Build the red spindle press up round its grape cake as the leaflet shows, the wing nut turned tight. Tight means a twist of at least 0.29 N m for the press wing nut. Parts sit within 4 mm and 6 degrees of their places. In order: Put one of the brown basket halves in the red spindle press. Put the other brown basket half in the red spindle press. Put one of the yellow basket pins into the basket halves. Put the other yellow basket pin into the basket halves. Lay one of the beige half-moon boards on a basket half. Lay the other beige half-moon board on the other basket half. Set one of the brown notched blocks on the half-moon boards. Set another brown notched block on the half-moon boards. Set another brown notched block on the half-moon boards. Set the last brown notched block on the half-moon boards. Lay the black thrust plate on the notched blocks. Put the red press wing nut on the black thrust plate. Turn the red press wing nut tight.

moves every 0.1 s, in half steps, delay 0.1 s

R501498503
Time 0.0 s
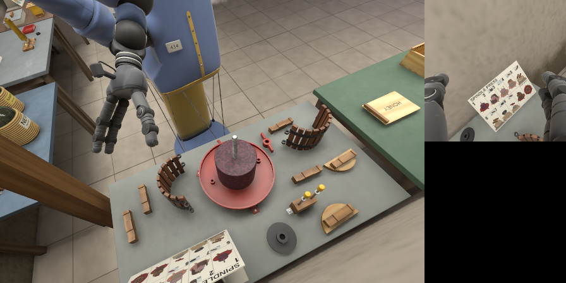C555 R440588315497541409411541521152t500408677i515590678m485590678e363484383

R501494503
R500486504e494496495
R502476505e496484496
R502468505e496474494
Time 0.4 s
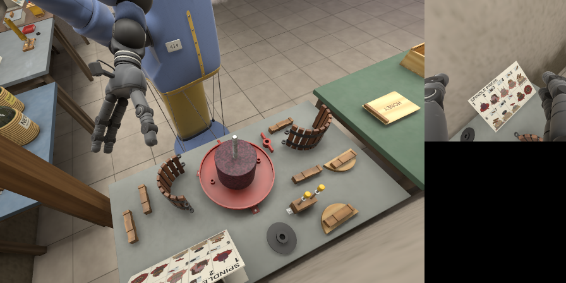C555 R440586315497541409411541521152t500408677i515590678m485590678e363482384

R502460505e493470492
R501450503e487464494
R501444503e483462498
R500446504e486464497
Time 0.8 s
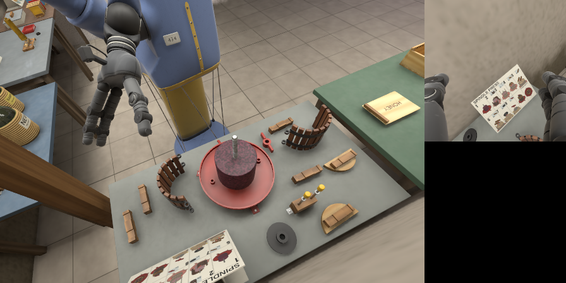C555 R440576315497541409411541521152t500408677i515590678m485590678e362474384

R500452504e491464496
R501456503e495464493
R503454504e495464493
R503454504e492464494
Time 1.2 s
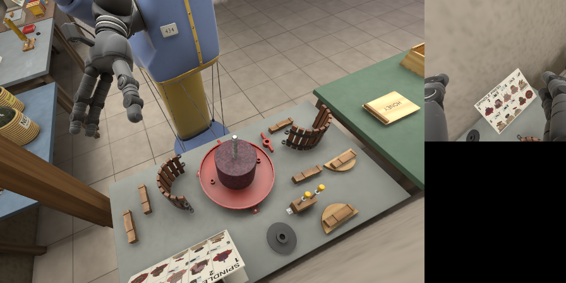C555 R440568315497541409411541521152t500408677i515590678m485590678e361467384

R500456504e492464494
R500456504e493464492
R500452504e492464494
R503454504e495464493
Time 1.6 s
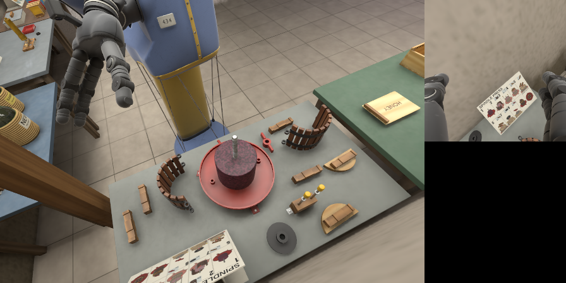C555 R440559315497541409411541521152t500408677i515590678m485590678e361458384

R503456504e495464493
R503454504e492464494
R500452504e489464495
R500454504e492464494
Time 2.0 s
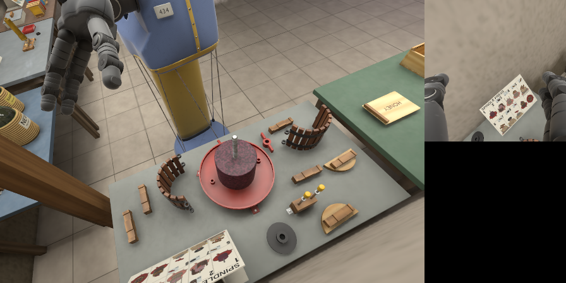C555 R441548315497541409411541521152t500408677i515590678m485590678e361446384

R500456504e493464492
R502456505e493464492
R502454505e492464494
R503456504e493464492
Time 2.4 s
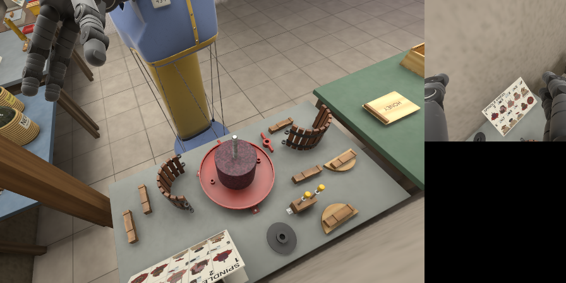C555 R440539315497541409411541521152t500408677i515590678m485590678e362437384

R501454503e493464492
R500456504e493464492
R500460504e495464491
R502468505e502468487
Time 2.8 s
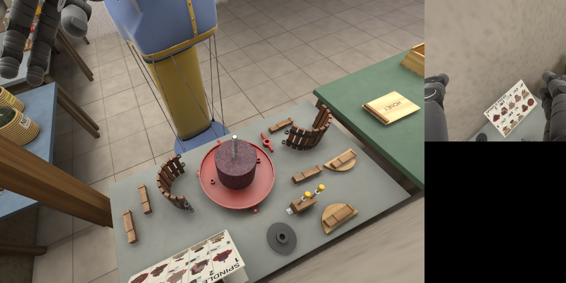C555 R440532315497541409411541521152t500408677i515590678m485590678e362430384

R502476505e498480490
Re495496493
hold
hold
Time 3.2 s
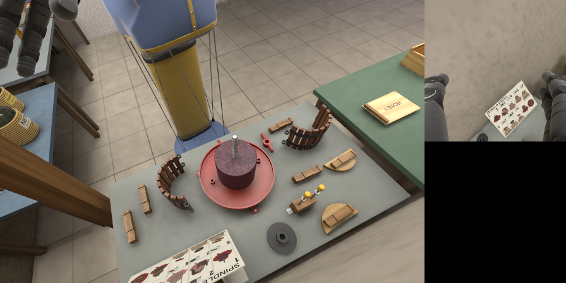C555 R441528315497541409411541521152t500408677i515590678m485590678e363424383

hold
hold
hold
B499505499
B496515498
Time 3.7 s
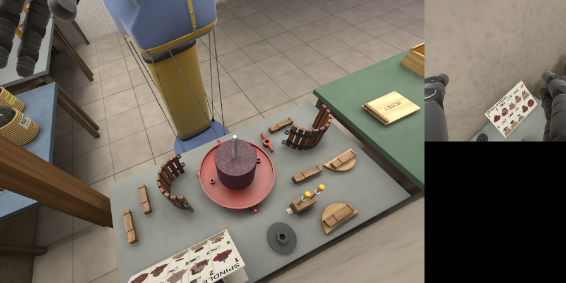C555 R440528315497541409411541521152t500408677i515590678m485590678e363424384

R505494507 B493527497
B490539496
B487548495
B485556494
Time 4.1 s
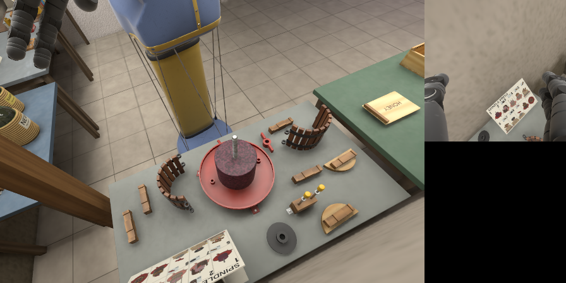C555 R448528324496541409411541522152t500408677i515590678m485590678e375423397

B484561494
B483563494
B484561494
B485558494
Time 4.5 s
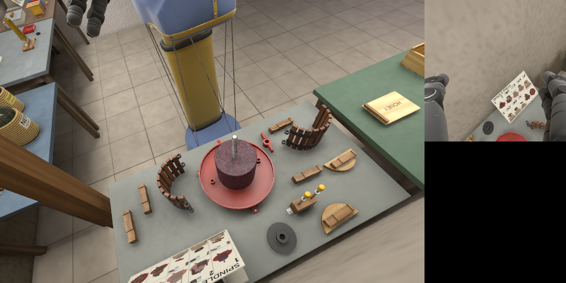C555 R464528344495541409412541523152t500408677i515590678m485590678e390424416

B487552494
B489543495
B491532497
B494520498
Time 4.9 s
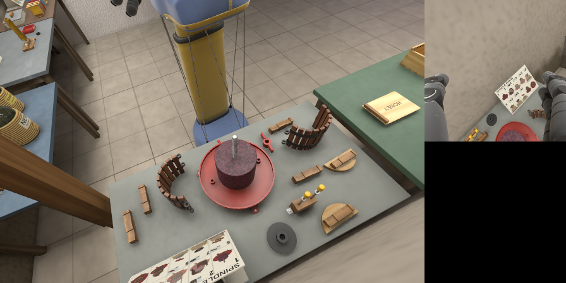C555 R477528358493541409412541525152t500408677i515590678m485590678e401425430

hold
hold
hold
hold
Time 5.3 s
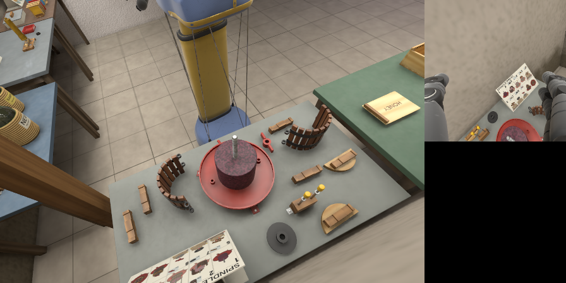C555 R478528360493541409412541525152t500408677i515590678m485590678e403425432

hold
hold
hold
hold
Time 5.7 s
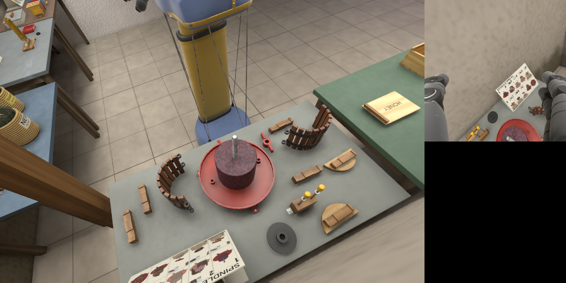C555 R478528360493541409412541525152t500408677i515590678m485590678e404424433

hold
R498510490510500502500t500506500i500494500m500494500
R497522477522498505500t500512500i500488500m500488500
R491540466534496508500t500511500i500489500m500489500
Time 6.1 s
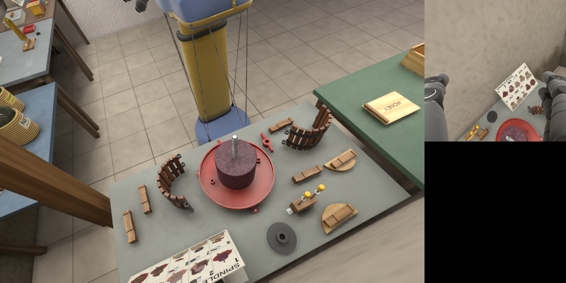C555 R478530358492545411412538527152t500412677i515587679m485587679e398428430

R483556460537496510500t500510499i500490499m500490499e420568454
R477570462536492507500t500507499i500490499m500490499e426572455
R474576469533490505500t500506500i500489500m500489500
R468582479526488505500t500506500i500488500m500488500
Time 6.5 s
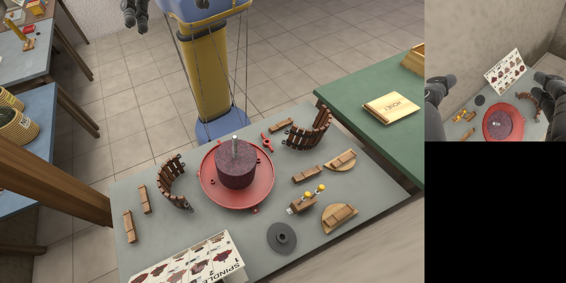C555 R473544350492566425408525532125t500425676i515572678m485572678e384441420

R463586486521488502500t500507500i500488500m500488500e422586464
R460588491517486501500t500508500i500488500m500488500e421588472
R461588494513486499500t500508500i500488500m500488500
R460590496512486498500t500508500i500488500m500488500
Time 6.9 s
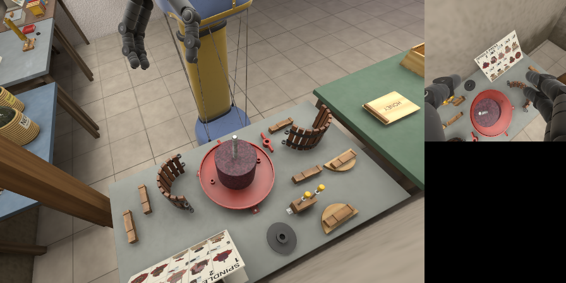C555 R466561346496576435406518527105t500432677i515560678m485559678e373453415

R460590496511486500500t500509500i500488500m500488500e414618478
R461590494511486500500t500509500i500488500m500488500e417626481
R462590492511486500500t500510500i500488500m500488500e420624489
R462586492511486500500t500509500i500488500m500488500e425622498
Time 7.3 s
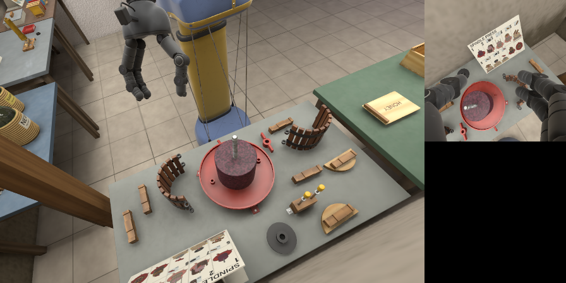C555 R458581344502581442403516519081t500442677i515546678m485546678e357475410

R464586493513488499500t500511500i500488500m500488500e425634502
R462586492512486498500t500512500i500489500m500489500e429628513
R461588490512486498500t500512500i500495500m500495500e437608520
R461588490512486498500t500512500i500496500m500496500e449592521
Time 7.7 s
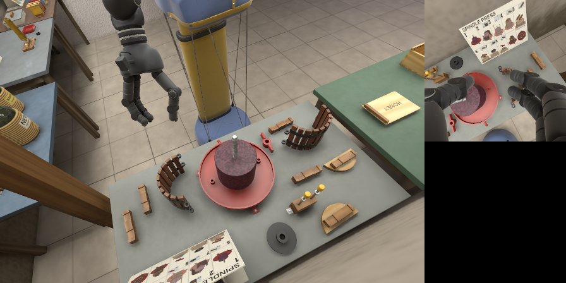C555 R450601342507587450402514511055t500454677i515532678m485532678e344500410

R463590490512486498500t500512500e452582525
R463590490510484498500t500502499i500497499m500497499
R462588492510484498500t500507498i500492498m500492498
R459590493511486496500t500502500i500499500m500499500
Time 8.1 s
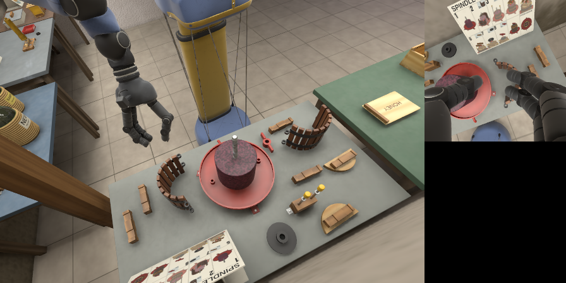C555 R442621339513591459401514501038t500467677i515528678m485528678e335515414

R460590491509486493500t500510498i500495499m500495499
R460590491509484493500t500500501i500504501m500504501
R460588491509484493500t500500501i500503501m500503501
R462588492510484491500
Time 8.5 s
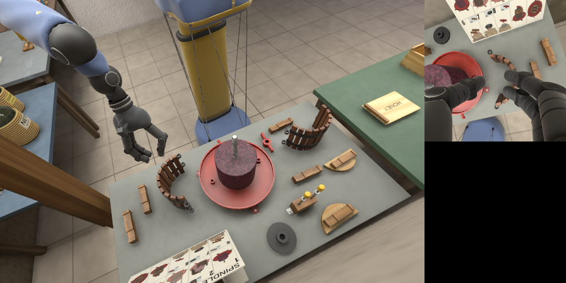C555 R433642337519593469402518491028t500473675i515524677m485524677e330527418

R460588491510484491500
R463584490508484491500
R466580492509486489500
R474572495508490491500
